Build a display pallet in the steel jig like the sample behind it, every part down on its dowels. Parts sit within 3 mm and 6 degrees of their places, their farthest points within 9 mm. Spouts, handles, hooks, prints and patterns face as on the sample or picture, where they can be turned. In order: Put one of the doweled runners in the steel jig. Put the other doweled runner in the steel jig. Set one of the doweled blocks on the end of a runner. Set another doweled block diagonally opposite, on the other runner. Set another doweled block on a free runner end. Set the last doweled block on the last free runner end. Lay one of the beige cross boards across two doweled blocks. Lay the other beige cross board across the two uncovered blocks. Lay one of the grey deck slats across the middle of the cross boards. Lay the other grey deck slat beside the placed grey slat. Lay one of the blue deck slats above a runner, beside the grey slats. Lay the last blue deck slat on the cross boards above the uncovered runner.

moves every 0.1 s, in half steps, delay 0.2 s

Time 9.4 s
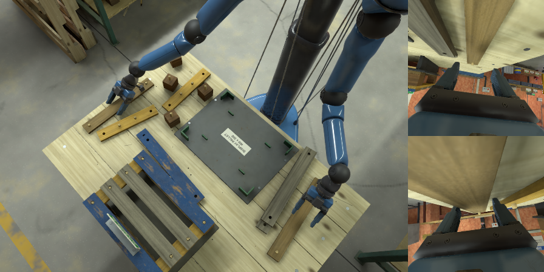C567 R388828426444564447568500427073e488751475 L594812296454564439580501440073e627770411

R512440510
R512474512
R510514508
R504526504
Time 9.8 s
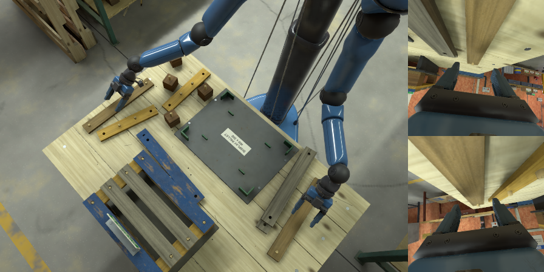C567 R389818427444564448568500427073e496757478 L594812295454565439580501440073e627770411

R500516500
R498506500
hold
hold
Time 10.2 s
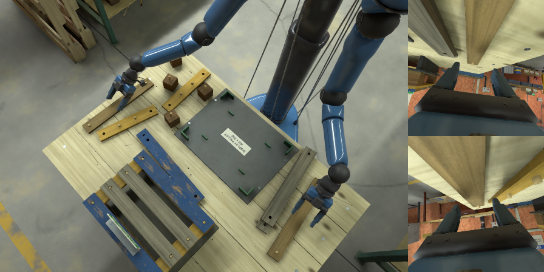C567 R390821428444564448568500427073e496757478 L593812295454565439580501440073e627770411

hold
hold
R496504496
R492510492
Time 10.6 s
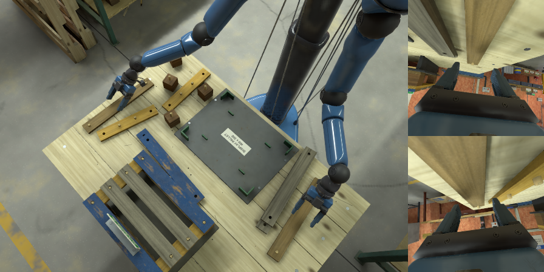C567 R390821428444564448568500427073e496757478 L594812296454564439580501440073e627770411

R490520490
R490528492
R494530496 L500500500
R498528500
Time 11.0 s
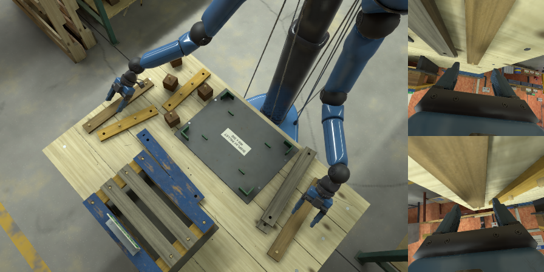C567 R389823427444564447568500427073e493755477 L594812296454565439580501440073e627770411

R500520500
R500508500
R502510500
hold
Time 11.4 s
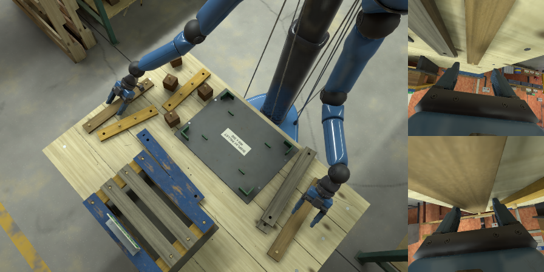C567 R388828426443563447568500427073e487750475 L594812296453564439580501440073e627770411

hold
R508508504
R512508510
R514506512
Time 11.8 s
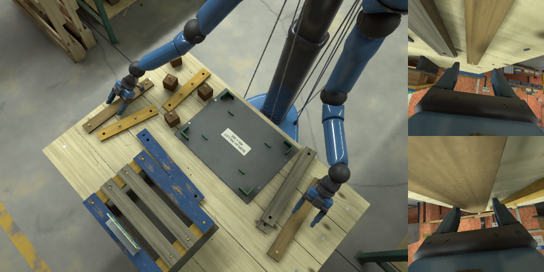C567 R388828426443563447568500427073e487750475 L594812296453564439580501440073e627770411

R514504510
R512504508
hold
hold
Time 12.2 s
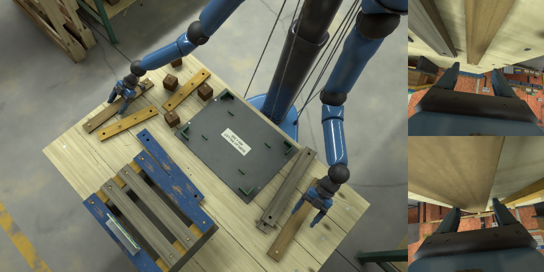C567 R390828427443563447568500427073e491754476 L593812295454565439580501440073e627770411

hold
hold
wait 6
R502504502500500500460
R502504502500500500460
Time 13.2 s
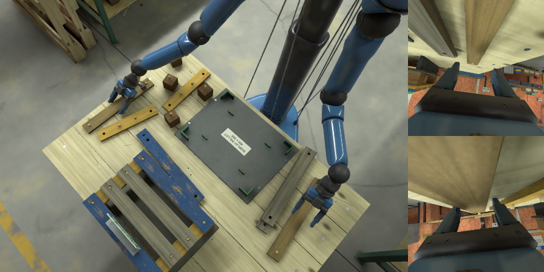C567 R390828428443563447568500427073e492754477 L594812295454564439580501440073e627770411

R502504502502500498460
R502504502502500498460
R500504500500500500460
R500504500500500500490
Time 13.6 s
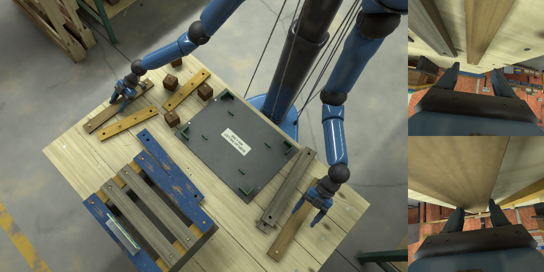C567 R390828428444564447568500427053e492754477 L594812296454564439580501440073e627770411

R500500500500500500490
R500492500500500500490
R502470498
R506440496500498500500
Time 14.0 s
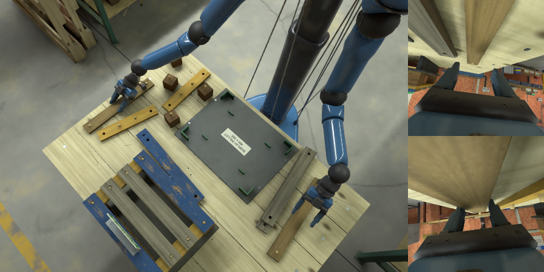C567 R390828428443563447568500427053e492754477 L594812295454565439580501440073e627770411

R524420495500492500500
R550414491500484500500
R574422484500478500500
R591438478498472502500
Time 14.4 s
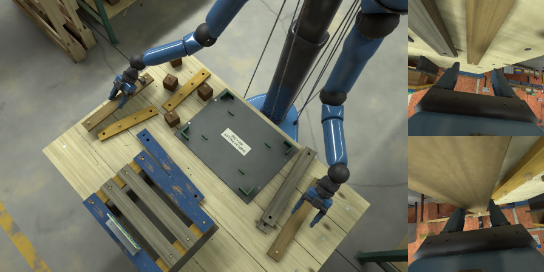C567 R394815427446564445571500430053e499759479 L593812295454565439580501440073e627770411

R601452472498466502500
R605464466498464500500
R607472462500464500500
R611480458500462500500
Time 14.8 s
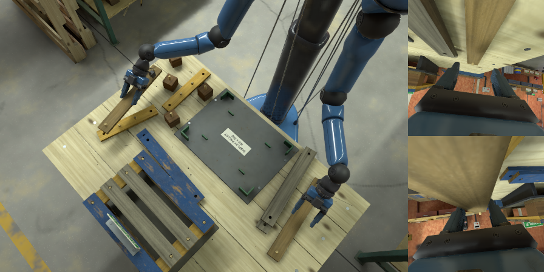C567 R414802422459564435585501447053e514766482 L593812295454565439580501440073e627770411

R611484456498460500500
R611488454498460500500
R609492452498462500500
R607496448498462498500
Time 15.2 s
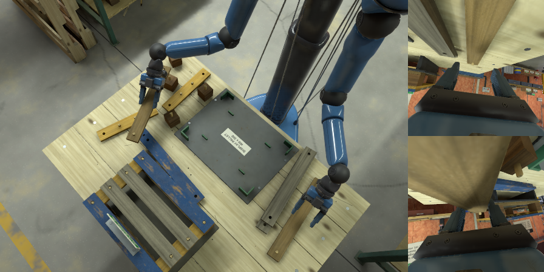C567 R441798412481564426597501475053e526769484 L594812295454565439580501440073e627770411

R605496444498460498500
R605498442500460500500
R603500440500460500500
R601504440498462500500
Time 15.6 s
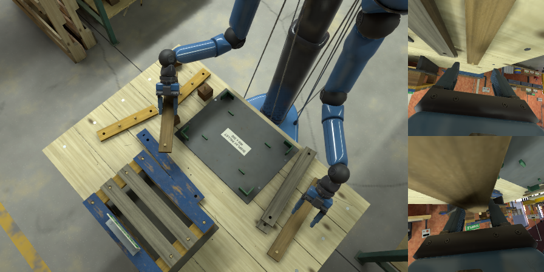C567 R461797402500564423600500500053e530770484 L593812295454565439580501440073e627770411

R597506436498462500500
R596506434498462498500
R594508432500462498500
R590514430500462500500
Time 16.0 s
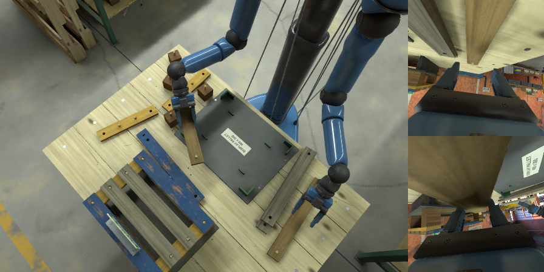C567 R482798388522564426596500528053e532770482 L594812295454565439580501440073e627770411

R586518428498462500500
R584524428498464500500
R578534430500466500500
R567544435500470500500
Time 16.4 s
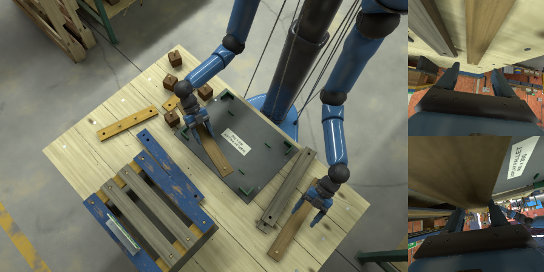C567 R504803371544564436582500557053e528768471 L593812295454565439580501440073e627770411

R549548451498478500500
R529550471498486500500
R514540486500494500500
R504522496
